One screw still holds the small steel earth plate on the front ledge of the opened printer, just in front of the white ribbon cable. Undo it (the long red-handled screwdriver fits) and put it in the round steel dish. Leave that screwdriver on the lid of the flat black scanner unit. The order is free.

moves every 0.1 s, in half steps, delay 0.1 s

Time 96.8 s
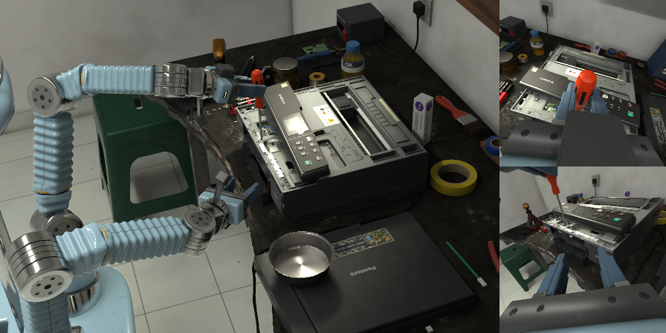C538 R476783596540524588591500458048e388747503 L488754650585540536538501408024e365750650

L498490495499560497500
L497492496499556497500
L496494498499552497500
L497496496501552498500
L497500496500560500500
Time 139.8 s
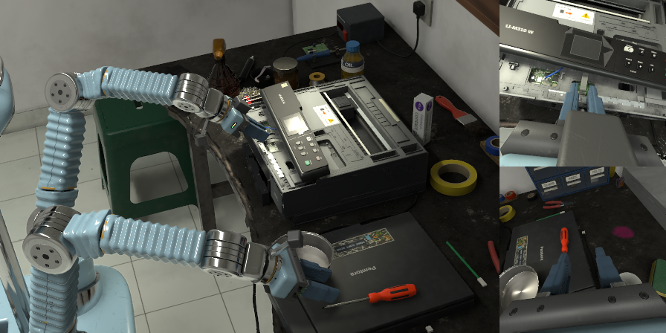C538 R518777510580557516520499402042e393746519 L487789650568571521530500405017e372756662

L498508499
L500508500
L498508499
L498508499
L497506501
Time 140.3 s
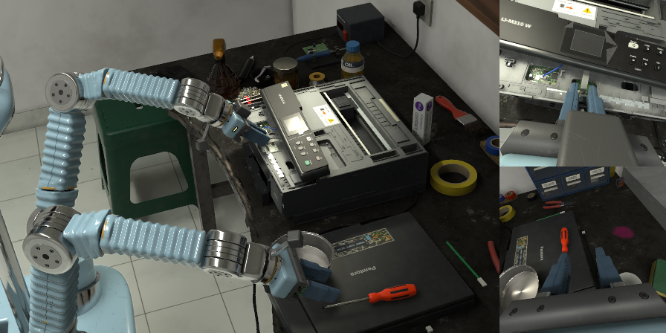C538 R518777510580557516520499402042e393746519 L488792650567571522531500405017e372756662

hold
hold
hold
L498496499500500500495
hold
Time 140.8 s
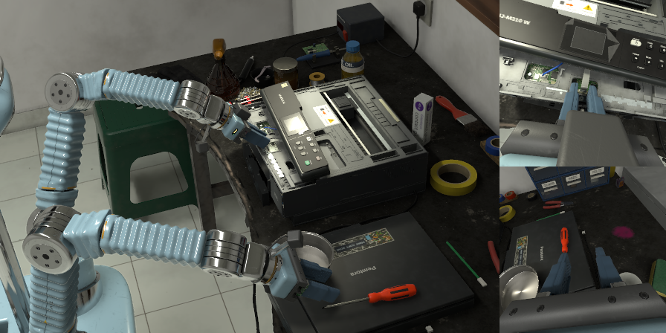C538 R518777510580557516520499402042e393746519 L487793650567571522531500405017e372756662

L498498499500500500496
hold
L498498499500500500497
hold
hold
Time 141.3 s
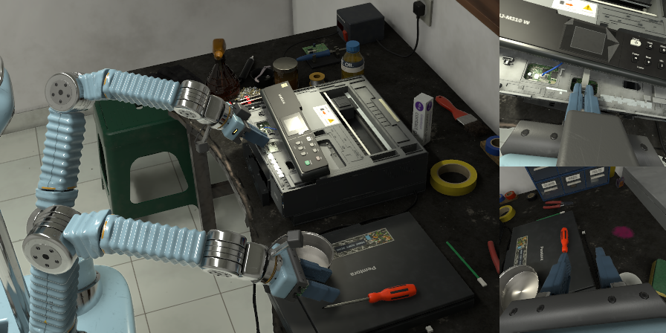C538 R518777510580557516520499402042e393746519 L487793650567571522531500405006e372756662

hold
L498494499
L498490499
L498482499
L498476499
L498470499
L498470499
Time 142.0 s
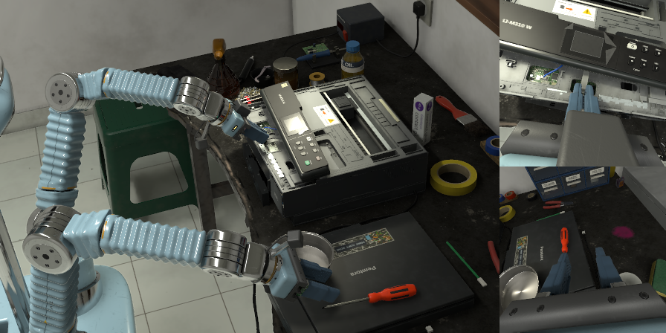C538 R518777510580557516520499402042e393746519 L487790650567571521531500405006e372756661

L497478501
hold
hold
hold
L501490489
L504482478
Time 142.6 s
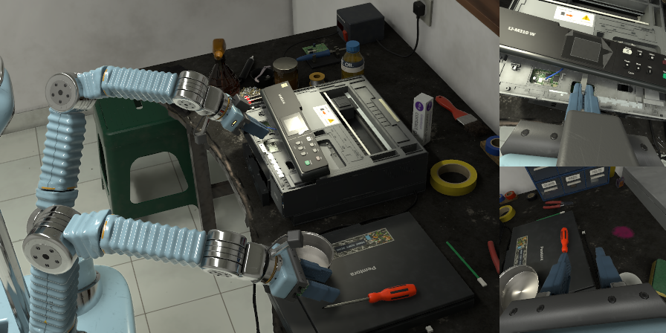C538 R518777510580557516520499402042e393746519 L487787650567571522531500405006e372756661

L509476453500504500500
L513476433500508500500
L519472407500514500500e556514493
L523472385500520500500e570518486
L525478370500524500500e575520476
